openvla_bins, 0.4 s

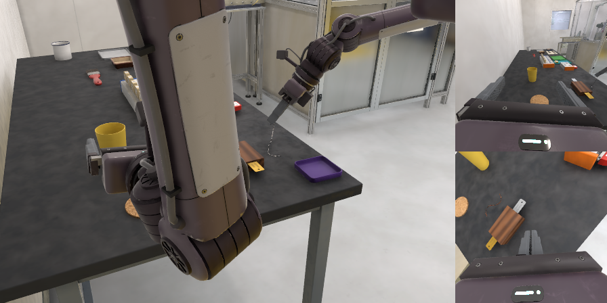R 121 -89 1054, -56 72 41, 37 -22 90, 2. L -144 -11 601, -39 -33 86, 92 -9 39, 110. Camera 1344, -2 -88 -47

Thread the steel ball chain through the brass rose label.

136 109 92 93 163 146 14 128 128 128 128 128 128 255
